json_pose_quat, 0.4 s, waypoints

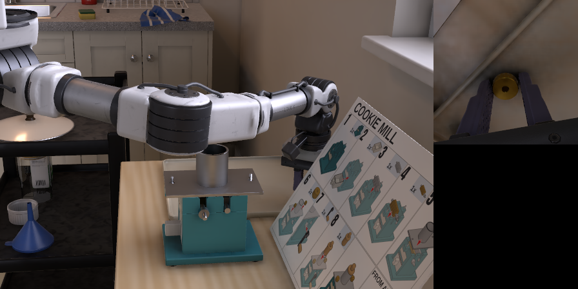R 784 -186 22, 1 1 -100, -60 80 0, 31. Base. Camera 87 -1064 554, 45 82 -35, 88 -47 2
{"arm": {"position": [0.784, -0.186, 0.022], "rotation": [0.004, -0.316, 0.949, 0.003], "gripper": 0.031}, "base": [0.000, 0.000, 0.000]}

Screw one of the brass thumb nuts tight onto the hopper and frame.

{"arm": {"position": [0.784, -0.186, 0.026], "gripper": 0.000}}
